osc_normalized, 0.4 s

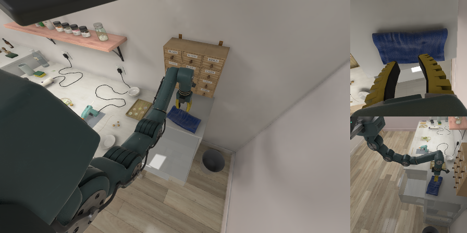R 31 519 998, 0 0 -100, 100 0 0, 43. Base. Head 113 54. Camera 171 67 1568, -23 53 -81, 92 40 0

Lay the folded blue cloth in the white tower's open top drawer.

[0.374, -0.047, -0.299, 0.003, 0.019, -0.088, 0.02, 0.000, 0.000, 0.000, 0.000, 0.000]
